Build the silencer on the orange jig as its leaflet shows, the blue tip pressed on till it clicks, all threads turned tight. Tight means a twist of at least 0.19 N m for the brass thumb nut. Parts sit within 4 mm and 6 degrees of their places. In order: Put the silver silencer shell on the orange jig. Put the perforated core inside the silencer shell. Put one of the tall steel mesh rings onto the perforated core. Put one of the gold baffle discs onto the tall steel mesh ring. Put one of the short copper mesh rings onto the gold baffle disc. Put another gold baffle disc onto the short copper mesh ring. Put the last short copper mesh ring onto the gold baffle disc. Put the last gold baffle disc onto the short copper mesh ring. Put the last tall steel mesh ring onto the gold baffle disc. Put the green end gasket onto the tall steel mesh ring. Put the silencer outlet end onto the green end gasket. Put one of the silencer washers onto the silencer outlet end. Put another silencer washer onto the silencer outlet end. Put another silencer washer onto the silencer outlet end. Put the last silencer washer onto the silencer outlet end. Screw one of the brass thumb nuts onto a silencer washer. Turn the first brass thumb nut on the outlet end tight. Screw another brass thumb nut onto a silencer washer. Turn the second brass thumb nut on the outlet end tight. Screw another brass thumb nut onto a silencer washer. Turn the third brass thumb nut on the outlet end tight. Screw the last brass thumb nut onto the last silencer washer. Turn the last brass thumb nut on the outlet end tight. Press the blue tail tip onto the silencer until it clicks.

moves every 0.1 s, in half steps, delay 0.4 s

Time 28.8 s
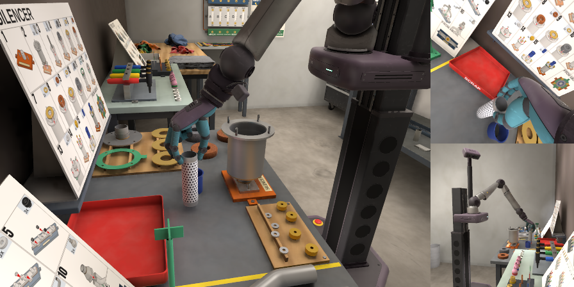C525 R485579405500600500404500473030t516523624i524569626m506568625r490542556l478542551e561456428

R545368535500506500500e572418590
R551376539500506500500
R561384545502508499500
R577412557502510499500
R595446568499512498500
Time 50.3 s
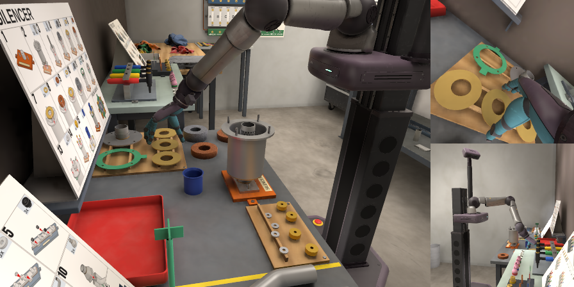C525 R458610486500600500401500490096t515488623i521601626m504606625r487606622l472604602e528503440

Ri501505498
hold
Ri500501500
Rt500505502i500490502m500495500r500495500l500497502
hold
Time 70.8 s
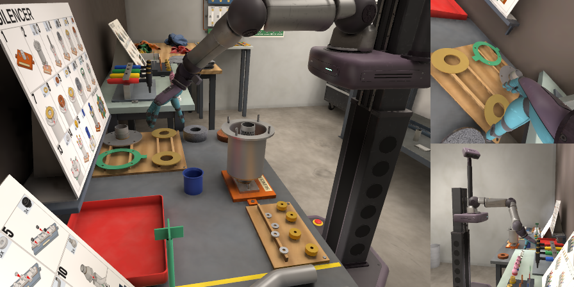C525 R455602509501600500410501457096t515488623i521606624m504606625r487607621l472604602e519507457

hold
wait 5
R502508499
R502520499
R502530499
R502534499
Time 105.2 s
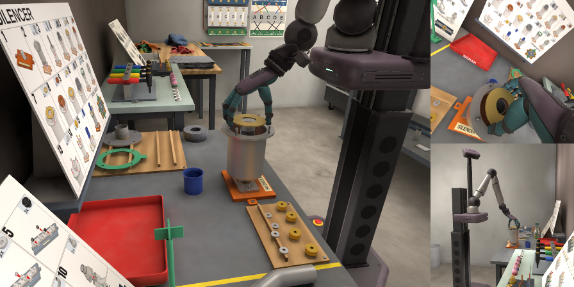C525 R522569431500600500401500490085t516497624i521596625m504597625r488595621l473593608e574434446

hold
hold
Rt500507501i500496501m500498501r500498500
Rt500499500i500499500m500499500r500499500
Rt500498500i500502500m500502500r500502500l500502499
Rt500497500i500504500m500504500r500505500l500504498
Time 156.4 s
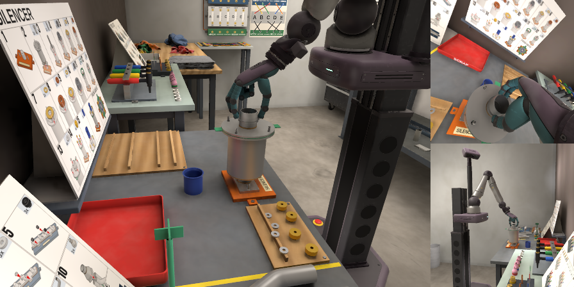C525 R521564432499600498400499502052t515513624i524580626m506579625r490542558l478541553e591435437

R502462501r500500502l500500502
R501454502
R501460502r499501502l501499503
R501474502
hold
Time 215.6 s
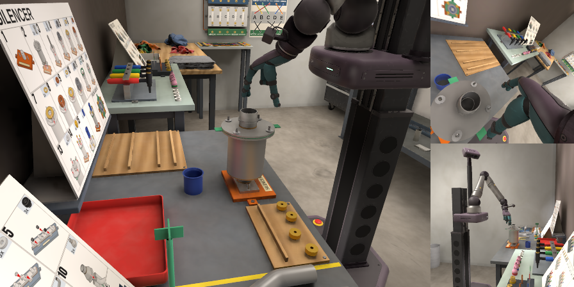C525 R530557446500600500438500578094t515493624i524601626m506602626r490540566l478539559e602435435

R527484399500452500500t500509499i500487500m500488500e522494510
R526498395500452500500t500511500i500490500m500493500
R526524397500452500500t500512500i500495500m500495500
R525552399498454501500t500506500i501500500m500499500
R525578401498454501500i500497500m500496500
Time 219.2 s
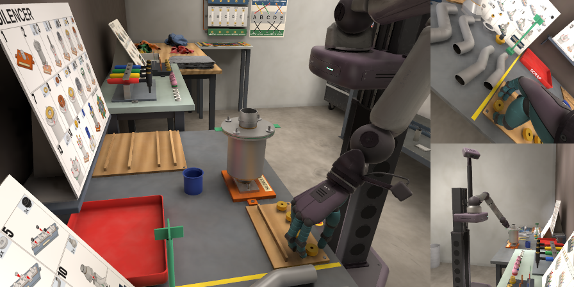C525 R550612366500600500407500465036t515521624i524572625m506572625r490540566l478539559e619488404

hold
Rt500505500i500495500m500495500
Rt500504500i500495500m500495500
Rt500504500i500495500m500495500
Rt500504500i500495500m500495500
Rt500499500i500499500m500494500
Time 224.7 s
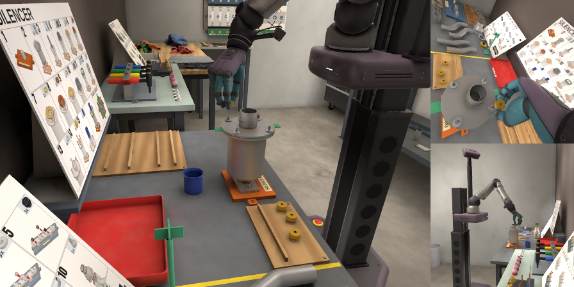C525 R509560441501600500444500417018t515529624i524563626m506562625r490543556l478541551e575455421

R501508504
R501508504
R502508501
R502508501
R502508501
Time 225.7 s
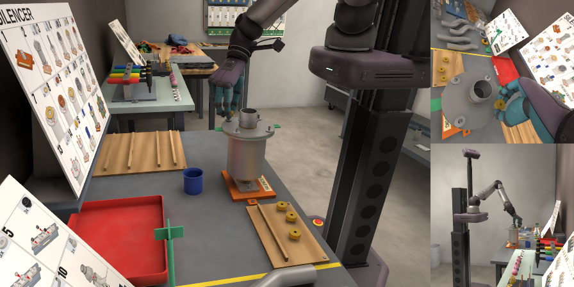C525 R509566441500600500443500418018t515529624i524563626m506562625r490543556l478541551e571459419

Rt501507499i499496499m500497499
Rt501500500i500499500m500499500
Rt500498500i500502500m500502500
Rt500496500i500504500m500504500
Rt500496500
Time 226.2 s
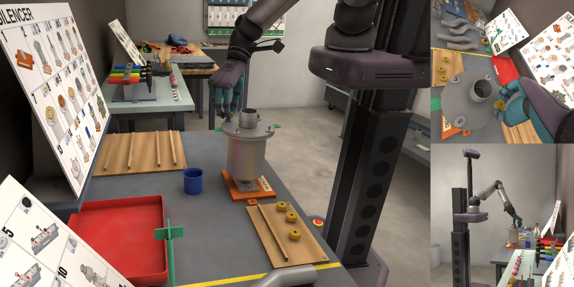C525 R509567441500600500443500418019t515529625i524563626m506563626r490543556l478541551e571460419

Rt500498500
Ri500502500m500502500r500499502l500499501
Rr500498504l500499503
R484498501r500499503l500499503
R453498497r500499506l501499506e475518501
R461498482e491514496
R514498456r500500504l501499504e537498485
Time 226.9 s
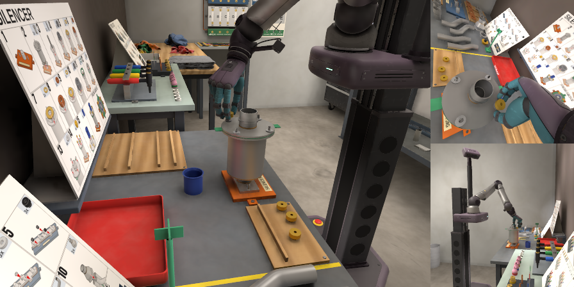C525 R509567441500600500444500417028t515525624i524568626m506568626r490542557l478541552e571460419

R565498465r500500502e563482486
R587498504t505506500e548480492
R551498548t512511500r500499501e496494507
R483498578e437512520
R433500557t500501500r500500501e423522520
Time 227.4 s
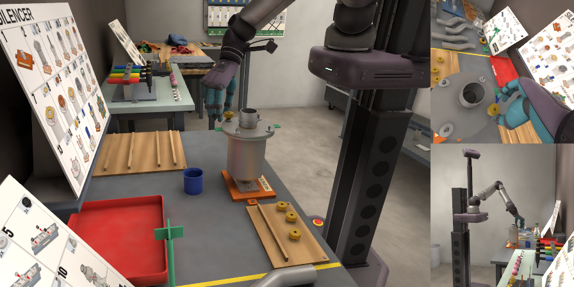C525 R505567438500600501443501418035t507519624i524569626m506568626r490541564l479539558e570461419

R417500508t499499500m499493498r500500501e452522508
R455500459i498495499m500494498e504510493
R524498426t499499500i499497499m500499499e563490480
R572498448l500500501e577478480
R589498499e552480493
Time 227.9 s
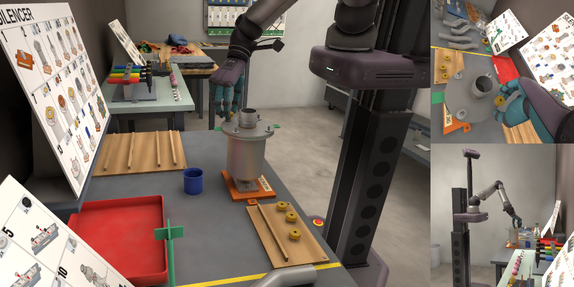C525 R507567444500600500444500417030t516527625i525573627m506570626r490540565l479539559e569460420

R551500548t512507500e495494506
R481500578e435514521
R431500557t501501500e423524520
R417500508m499494499e451524510
R455500461m500493499e504510493
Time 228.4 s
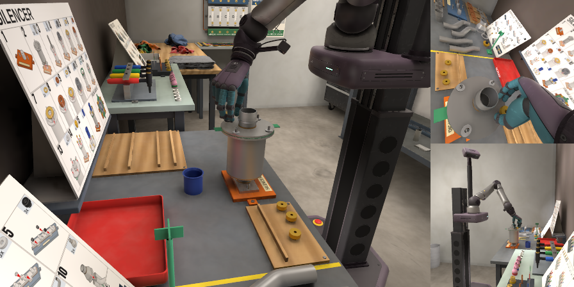C525 R513567437500600500444500417030t513523625i523568625m506568625r490540566l479539560e576459418

R522498427m500499500e562490478
R572498448e577480480
R587498500e552480491
R551500548t510508500e495494506
R481500578e435514521
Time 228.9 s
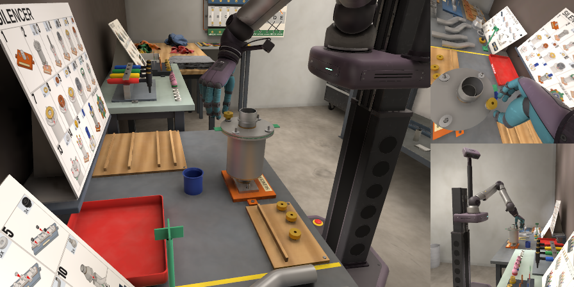C525 R503567441501600500444501417028t515525625i524568625m506568625r490540566l479539560e567462420

R431500557t501501500e423524520
R415500508t499500500m499493499e450524508
R455500461e504510493
R522498427e562490478
R572498446m500501500e578478482
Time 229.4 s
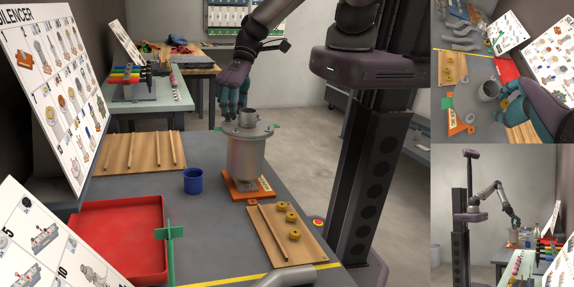C525 R512567442500600500444500417032t516526625i524569625m507576627r490540566l479539560e573460419

R587498500m500501500e552480491
R551500548t511507500e495494506
R481498578e435516521
R431500557t501501500e423524520
R415500508m499493498e451522510
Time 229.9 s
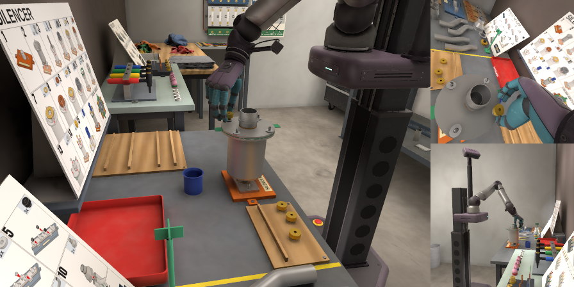C525 R510567436500600500444501417034t508519625i524568625m506568625r490540566l479539560e573461418

R455500461m499493498e504510493
R522498427m500498500e562490478
R572498446m500501500e579480479
R587498500m500501500e552480491
R551500548t511507500e496494507
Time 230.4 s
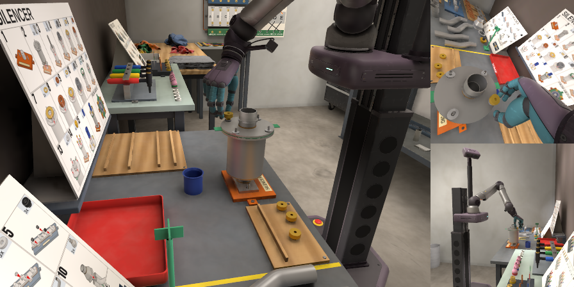C525 R504567443501600500444500417028t516526625i524569625m506568625r490540566l479539560e567462420

R482500580t504504499e435512521
R431500557t500501499e423522520
R415500508t499500500m499493499e449522511
R455500461e504510493
R522498427e562490478
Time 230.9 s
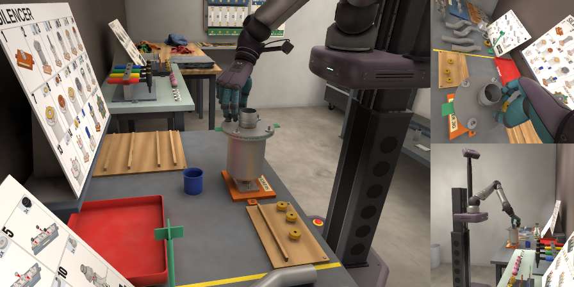C525 R514567440500600500444500417030t516525625i524568625m507572626r490540566l479539560e576460418

R572498446m500501500e579480479
R587498500m500501500e552480491
R551500548t511508500e495494506
R482500580t504504499e435514519
R431500557t500501500e423524520
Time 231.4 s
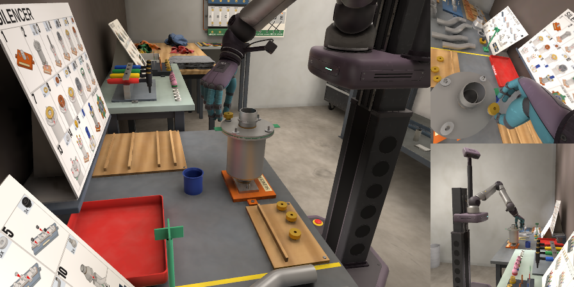C525 R506567438500600501443501418032t507521624i524568625m506568625r490540566l479539560e570462418

R415500508m499493498e451524510
R453500461m499493498e504510493
R522498427m500498500e562490478
R572498446e577478480
R587498500m500501500e552480491
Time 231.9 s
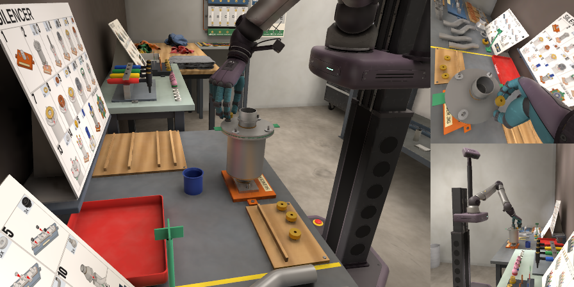C525 R508567444500600500444500417032t516526624i525573626m507571626r490540566l479539560e569462419

R551500548t511507500e495494506
R481500578e435514521
R431500557t501501499e423522520
R415500508t499500500m499493499e451522510
R455500461m499493499e504510493
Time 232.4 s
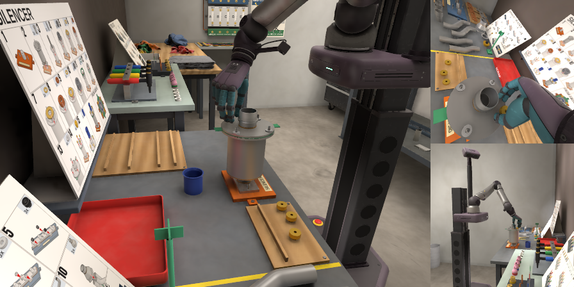C525 R513567437500600500444500417030t514524625i524568625m506568625r490540566l479539560e576460417

R522498427m500498500e564492477
R572498446m500501500
R587498500m500501500
R549498548t511508500
R482500580t504505499e433514521
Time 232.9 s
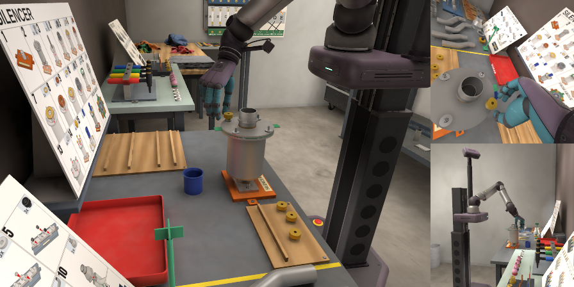C525 R503567440501600500444501417028t515525625i524568625m506567625r490540566l479539560e567463419

R431500557t501501500e422526518
R417500508t499500500e450528508
R455500461t499499500m500493498e504512493
R522498427m500498500e564492477
R572498446m501500500
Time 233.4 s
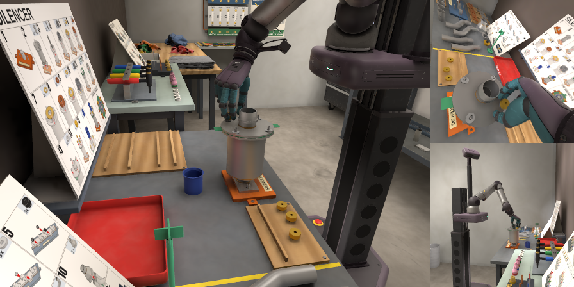C525 R511567443500600500444500417032t516526624i524569625m507576627r490540566l479539560e573461418

R587498500m500501500
R549500548t510508500
R480500581e433514520
R448500559t501501500e430522518
R462502511t499500500m499494499e476514503
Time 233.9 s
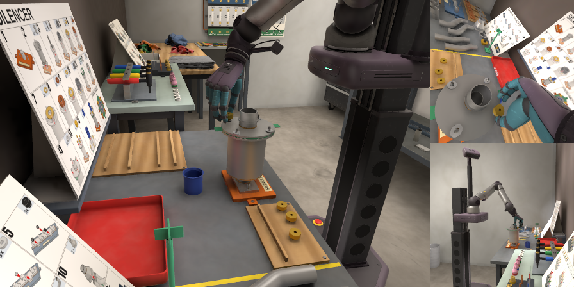C525 R510567436501600500444501417034t509519625i524568625m507568625r490540566l479539560e574462417

R491504478m499492498e514504492
R508502471i499492499m500498500e524500491
Ri499495499e517500493
Ri500499500
R500498500i500501500m500501500
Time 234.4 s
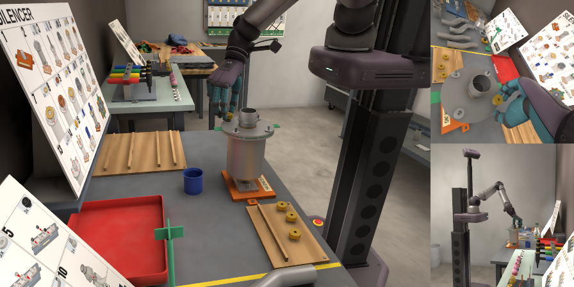C525 R508567443501600500444500417030t515526624i524572626m506569625r490540566l479539560e568463419

hold
R496498501i500501500
R471496500
R453496495
R488496472
R542498457t499505499e556488484
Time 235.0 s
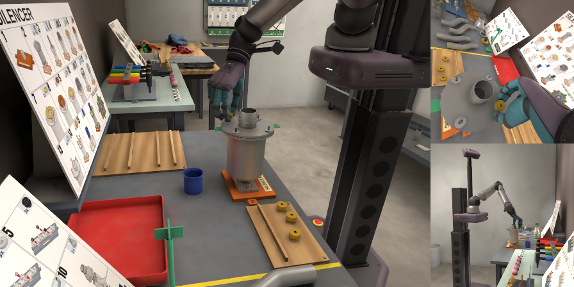C525 R509568440500600500443500418028t515525624i524568625m506568625r490540566l479539560e571462418

R578498483t501507499e560484485
R577498528t508510499e526490497
R515498566t508512499e462506513
R453500576t502502500e421520523
R420500534t500498500e434524515
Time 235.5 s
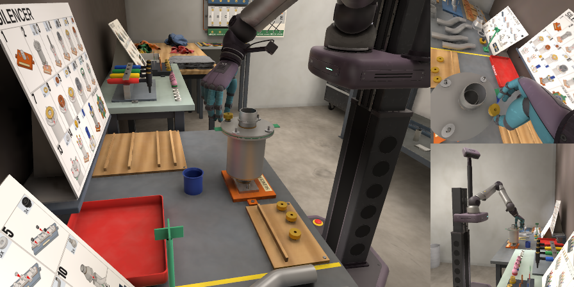C525 R506567438500600501443501418035t508518624i523568625m506569625r490540566l479539560e572462418

R430502483t499497501m499491498e474518503
R489500441i499493499e535500486
R552498427i500499500m500499500e579484477
R581498472e568478484
R578500525t510504500e527486499
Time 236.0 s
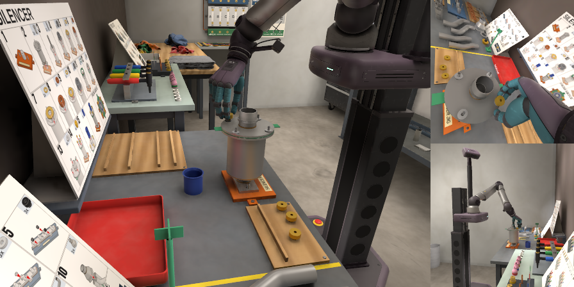C525 R508567444500600500444500417030t516527624i525574626m507571626r490540566l479539560e568463419

R520502563t516508500e464504513
R455500575t505504499e421520523
R418500534t500501500e432524516
R427500484m498492498e473518501
R485498442t498499500i498494499m499496499e535500486
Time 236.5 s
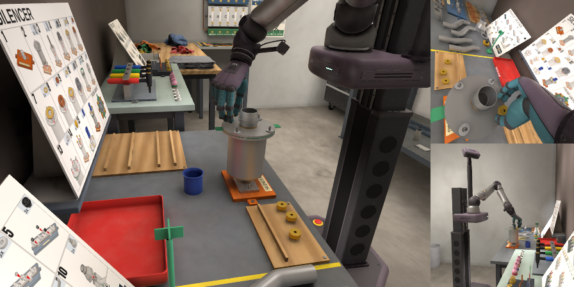C525 R513567438500600500444500417031t512523625i524568625m506568625r490540566l479539560e576461417

R550498429i499498500m500499500e579482477
R584498474e569476486
R580498525t509503500m500501500e529486498
R524502562t518506502e464506513
R456500571t511505500i501501500e423520522
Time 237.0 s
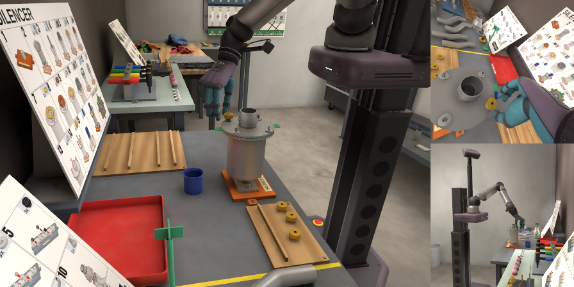C525 R503568440501600500444501417028t515526624i524569625m506568625r490540566l479539560e568464418

R420500534t502502500e434524515
R427500484t498500500m499492498e472518504
R486498444i498495499e535500484
R550498429m500499500e577484478
R584498474e568478484
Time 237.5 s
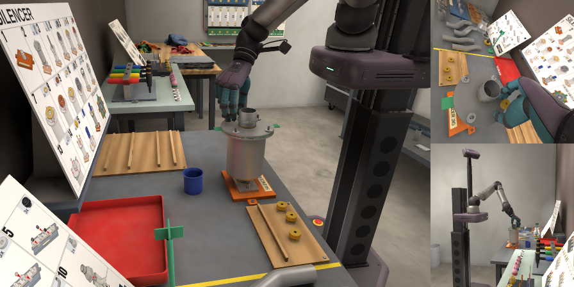C525 R512567442500600500444500417031t517526624i523568626m507575627r490540566l479539560e571462418

R578500525t510504500e527486499
R522502562t518506501e464504513
R456500571t510505500e423520522
R421500536t501501500e432524518
R427500486e472518504
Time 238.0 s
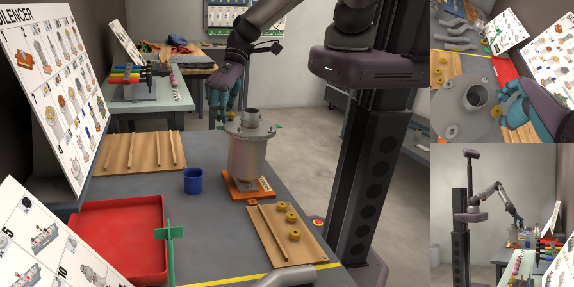C525 R509567437500600501443501418032t500521623i523568625m506568625r490540566l479539560e575462416

R488498443t498499500e535500486
R552498429i500499500e579482477
R584496474e568478484
R578498525e527486499
R522500562t518507501e464504513
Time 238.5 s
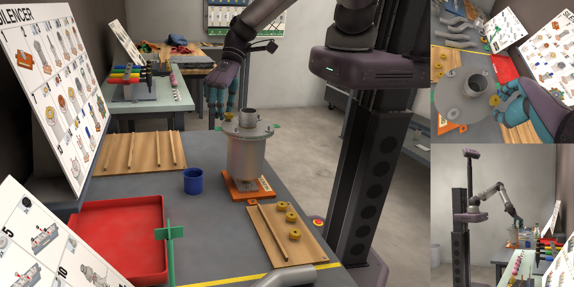C525 R504568443501600500444500417028t516526624i524569625m506568625r490540566l479539560e567464419

R460500572t508505500e425520522
R450502535t501501500e448518513
R474504491500496500500m499493498e491508498
R500502473500470500500e497508497
R508500477500440500500i499495499e476516503
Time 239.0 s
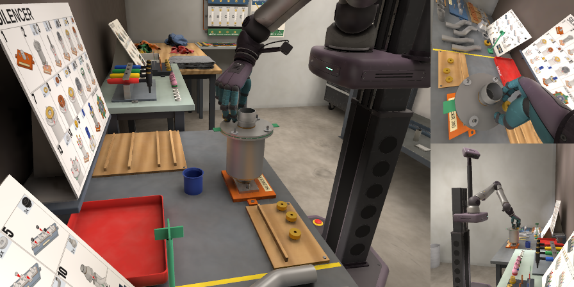C525 R514567440500600500444500417031t515524624i524569626m507570626r490540566l479539560e575462417

R504498493500418500500t499500500i500499499e451524512
R500498500500412500500i500501500
R501498504500436500500i500501500
R503498503499464498500
R503498503
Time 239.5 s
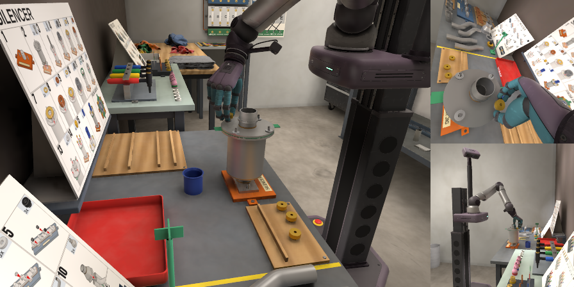C525 R509568440500600500456500410028t516525624i524568625m506568625r490540566l479539560e568465418

hold
hold
hold
hold
hold
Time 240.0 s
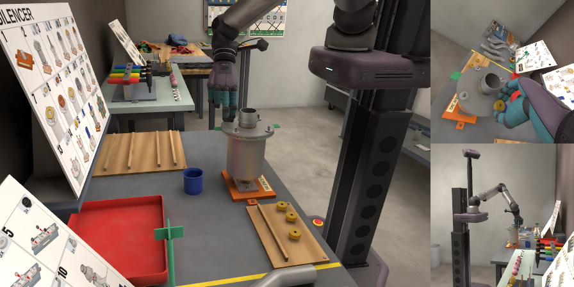C525 R509568440501600501496501400028t515525624i524568625m506568625r490540566l479539560e561468420

hold
Rt500505500i500496500m500496500
hold
Rt500499500i500496500m500496500
Rt500499499i500496500m500496500
Ri500496500m500496500
Ri500496500m500496500
Ri500496500m500498500
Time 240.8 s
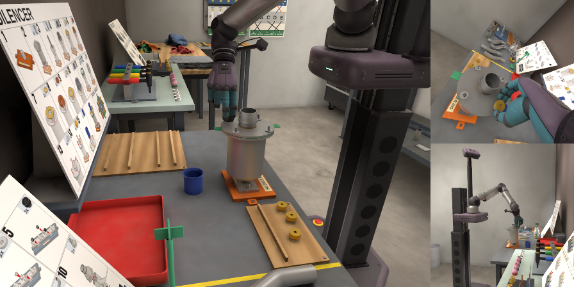C525 R509568440501600501496501400023t515526625i524565625m506564625r490540566l479539560e560468420

Rt500503500i500499500m500499500
Rt501509499i499498499m500497499r500500498l500500498
Rt501514497i499495498m499495497r500500497l501500497
R501500504499508502500t501514497m499494497
R501500504499524502500t501514497i499492498m500492497r500500497l501501497
R501498504500540500500m500493498r500500497
R501498504500548500500l500500498e528490490
R501498504500542500500m499492497r500500497l500500498
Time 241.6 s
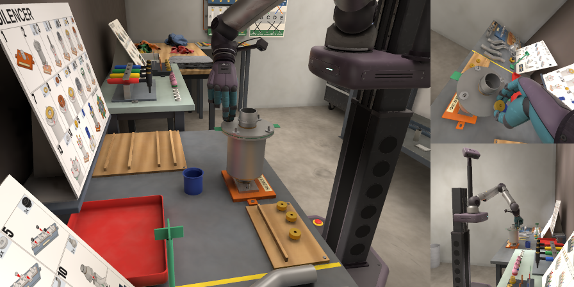C525 R509568440501600501496501400019t515527624i524561625m506561625r490540564l479539558e560468420

hold
Rt505513496r500501497l500501498
R499500504
R499500504500502500500t507513496m500491496l500501498
Rt507513497r499501498
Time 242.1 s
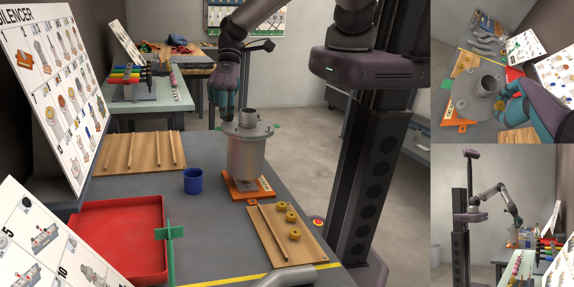C525 R509568440501600500472500404018t512528624i524560625m506561626r490540560l479540555e564466419

hold
hold
R501498504501516502500t507522494i497489496m499488495r500501500
R501498504501530502500t508530489i497485494m499484492l500501500
R501498504500540500500t508531488i497484493
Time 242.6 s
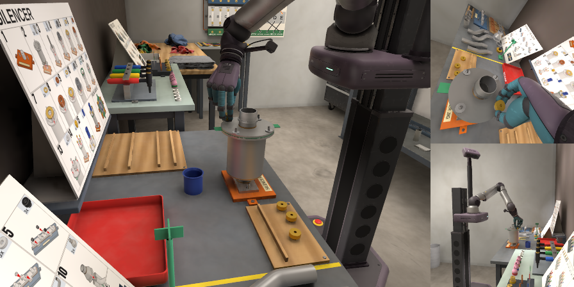C525 R509568440501600500467500405018t512528624i524560625m507561625r490541557l479541552e565466419

R501500504500544500500m498483491r500501499
R501498504500544500500t509530488e538492487
R501498504500542500500t510530488
R501498504500530500500m501485493
hold
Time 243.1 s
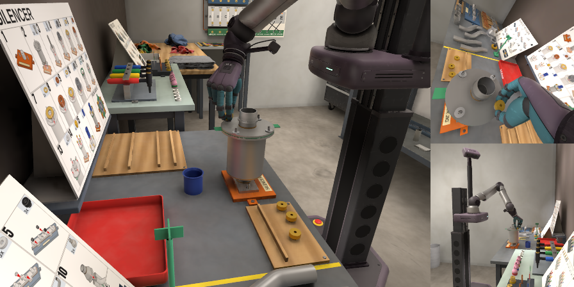C525 R509568440500600500456500410017t512528624i525559625m507561625r490542556l478542551e568464418

Ri495483493
R502498501
hold
Rt512530488i496482492
hold
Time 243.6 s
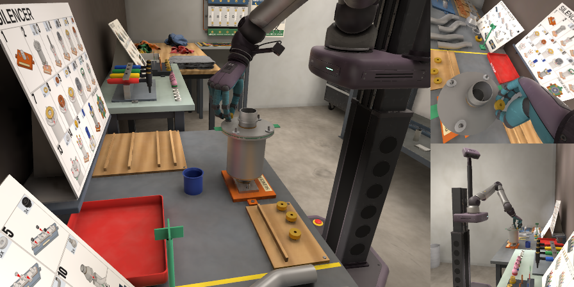C525 R509568441501600500435500424015t512529623i526560625m505559625r490543556l478542551e573463417

hold
R504498501500514500500
R504498501500528500500
R504498501500538500500
R504498501500540500500e541492492
R504498501500542500500t513530488i495481492
R504498501500542500500
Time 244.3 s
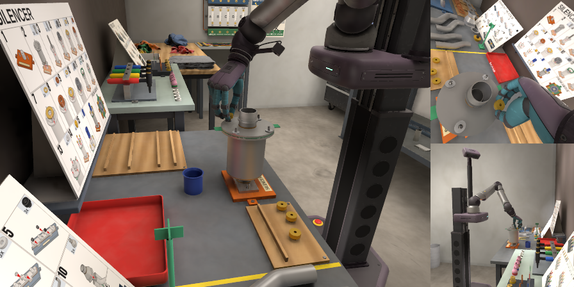C525 R508568441501600500433500425016t513529624i525560625m506559625r490543556l478542551e574463416

R502498501500542500500t515530488
R504498501500540500500
R504498499500530500500e530494497
hold
Rt516531487i497481492
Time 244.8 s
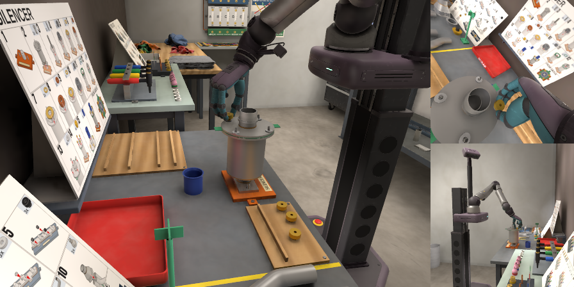C525 R508568441501600500416500446016t511529624i524560625m506559625r490543556l478542551e581461415

hold
hold
R504500499500514500500
R504500499500526500500
R504498499500526500500
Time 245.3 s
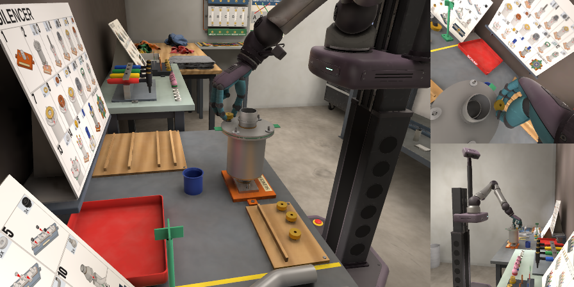C525 R508568441500600500407500462016t511529624i523560625m506559625r490543556l478542551e586459415

Rt518531487
hold
Rt510531487
Rt497522491m500484492
Rt489509497i499490497m500490496
